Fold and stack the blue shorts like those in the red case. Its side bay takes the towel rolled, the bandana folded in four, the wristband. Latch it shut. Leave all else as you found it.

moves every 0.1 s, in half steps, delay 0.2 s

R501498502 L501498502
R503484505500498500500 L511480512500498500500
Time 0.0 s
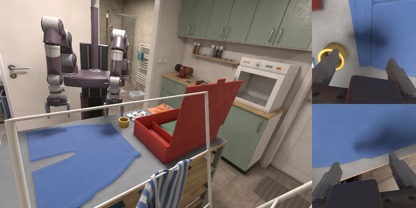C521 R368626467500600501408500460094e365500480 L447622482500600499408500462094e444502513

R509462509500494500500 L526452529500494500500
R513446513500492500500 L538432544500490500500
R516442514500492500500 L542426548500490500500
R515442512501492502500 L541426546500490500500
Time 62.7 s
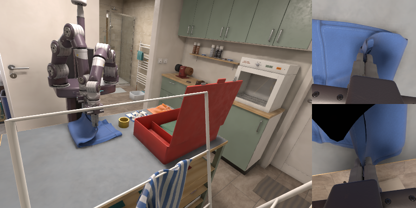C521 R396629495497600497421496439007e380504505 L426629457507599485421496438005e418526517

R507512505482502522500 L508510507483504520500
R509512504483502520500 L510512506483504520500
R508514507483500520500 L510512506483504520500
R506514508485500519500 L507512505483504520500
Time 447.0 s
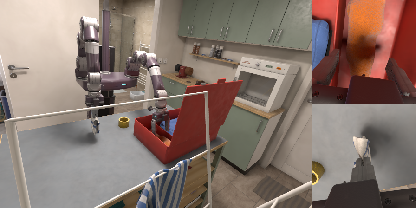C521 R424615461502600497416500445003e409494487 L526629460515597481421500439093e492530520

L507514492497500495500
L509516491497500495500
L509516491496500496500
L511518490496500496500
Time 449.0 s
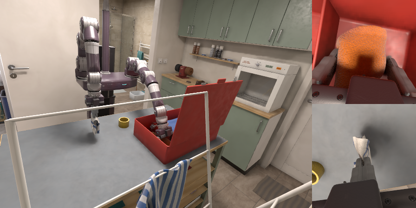C521 R424615461502600497416500445003e409494487 L538647444531588466422503437093e494559517

L507498492496500496500
L504496496
hold
hold
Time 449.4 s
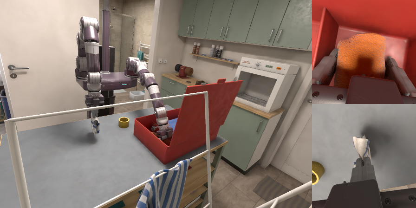C521 R424615461502600497416500445003e409494487 L540647442534586463422503437093e494563517

L499498503500500500487
hold
hold
hold
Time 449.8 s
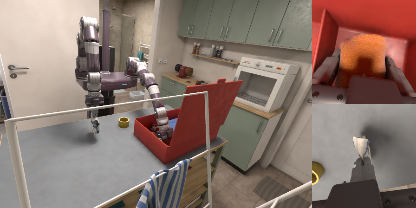C521 R424615461502600497416500445003e409494487 L541647442534586463422503437079e494563517

L499496503500500500490
L499496503498500501490
L499498503498500501490
L499498503498500501490
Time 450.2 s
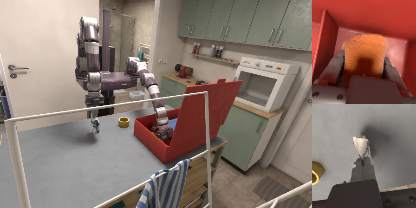C521 R424615461502600497416500445003e409494487 L541647442534586463422503437070e494563517

L499496503499502503490
L499496503499502503490
L499498503498500501490
L499498503500500500490
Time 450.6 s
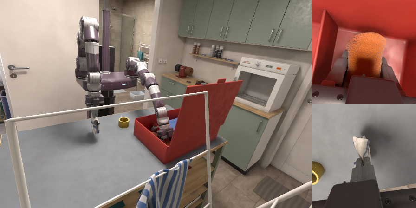C521 R424615461502600497416500445003e409494487 L541647441532587462422501438050e494563518

L499496503500502500490
L499496503498502501490
hold
hold
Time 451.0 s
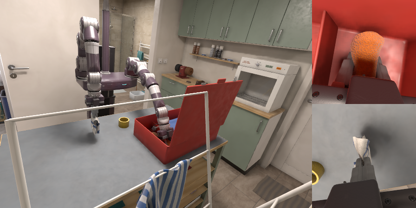C521 R424615461502600497416500445003e409494487 L541647441532586461421501438031e495563518

hold
L500498500
L501498497497500499500
L503496496496500497500
L505496497496500497500
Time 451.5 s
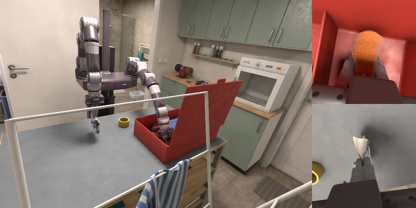C521 R424615461502600497416500445003e409494487 L541647441531586461421501438031e495563518

L505496497496500497500
L503496496496500497500
L503496496496500497500
L504496498
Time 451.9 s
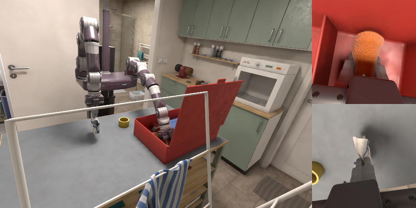C521 R424615461502600497416500445003e409494487 L542646440533585459421500438031e495563518

L503496501497500499500
hold
hold
hold
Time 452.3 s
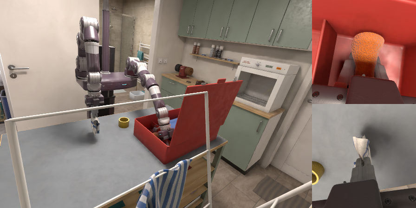C521 R424615461502600497416500445003e409494487 L543646439534584457421500438031e495564518

L499498503500500500511
hold
L499496503
hold
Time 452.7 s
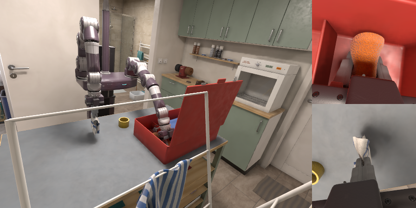C521 R424615461502600497416500445003e409494487 L543646439534584457421500438042e495564518

hold
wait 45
L497496504500500500513
L497494504
L496494502500500500524
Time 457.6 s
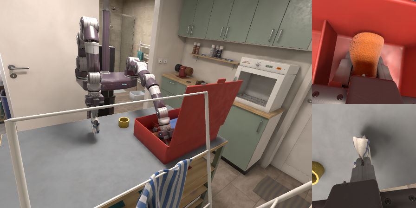C521 R424615461502600497416500445003e409494487 L543646439534584457421500438042e495564518

L497494504
L497492504501500502512
L497492504
L497488504503500501500
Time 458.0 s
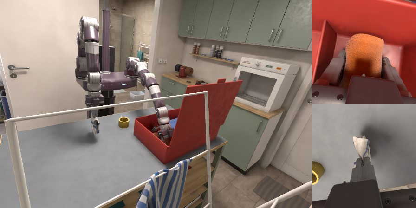C521 R424615461502600497416500445003e409494487 L542645439534584457421500438079e495563518

L495478507503500501500
L493468508503500501505
L490464512504500503500
L489464514504500504500
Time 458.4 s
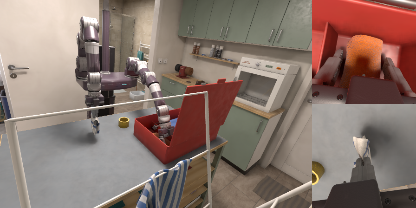C521 R424615461502600497416500445003e409494487 L542642440533585458421500438085e495560518

L488464517504500504500
L489464519504500504500
L486464521504500504500
L483462524507500505500
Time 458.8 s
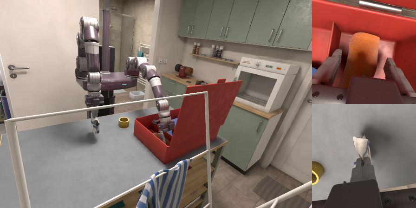C521 R424615461502600497416500445003e409494487 L540634442531587461421500439084e495549517

L479462529508500507500
L477462530508500507500
L476464532507500505500
L475466535507500505500
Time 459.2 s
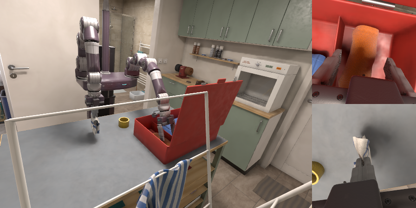C521 R424615461502600497416500445003e409494487 L536627447527590465421500439084e494538519

L474468538508500507500
L474472538510500506500
L474472538510500506500
L474474538508500507500
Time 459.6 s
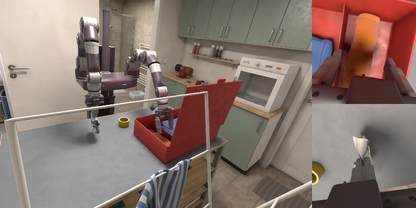C521 R424615461502600497416500445003e409494487 L531620454523592470421500439084e492527521

L474476538508500507500
L475476539508500507500
L473478540508500507500
L473480540508498507500
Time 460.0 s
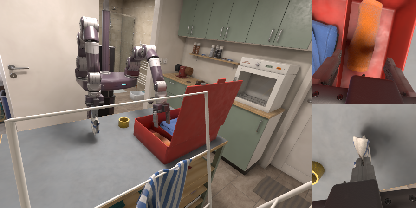C521 R424615461502600497416500445003e409494487 L526615462519595475421500439084e490518525

L475480539510500506500
L477482539508500507500
L478486536507500505500
L480488535507500505500
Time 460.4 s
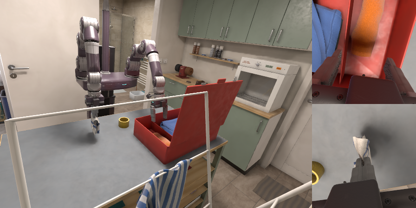C521 R424615461502600497416500445003e409494487 L520611470515597481421500439084e488511528

L479488533507500505500
L480490532504500504500
L481492530504500504500
L485494523
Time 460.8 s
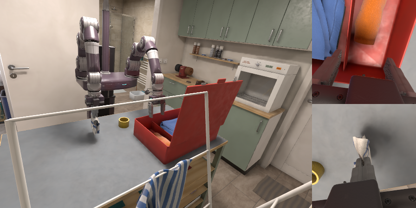C521 R424615461502600497416500445003e409494487 L516609477512598485421500438084e487506531

L493496513504500503500
hold
hold
hold
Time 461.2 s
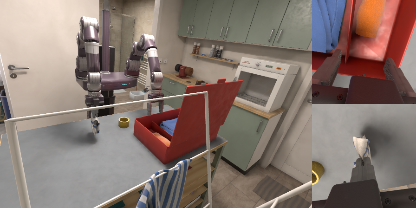C521 R424615461502600497416500445003e409494487 L514608481510599488421500438084e486503533

R504492504500496500500 L504496512500502500500
R507484505499494498500 L508492521500504500500
R510480506499492498500 L512492523500506500500
R511482508500490500500 L513492525500506500497
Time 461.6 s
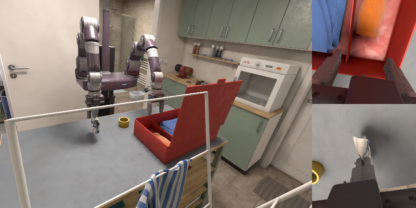C521 R425614461502600497417500444003e409493487 L515608482509599488421500439084e486503534

R513482507500490500500 L515492526500506500500
R513480504500490500500 L515492526503506501500
R514478506499488498500 L516492528503508501500
R514478506499488498500 L517490529500508500500
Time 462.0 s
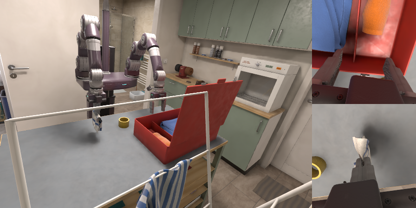C521 R427611462502600497421500438003e409491490 L518606487509599488418500443081e488501537

R515480508500488500500 L516490532500508500500
R515478508500486500500 L516490532503508501496
R517478507500486500500 L516492532503508501500
R517478507499486498500 L519492533501508502500
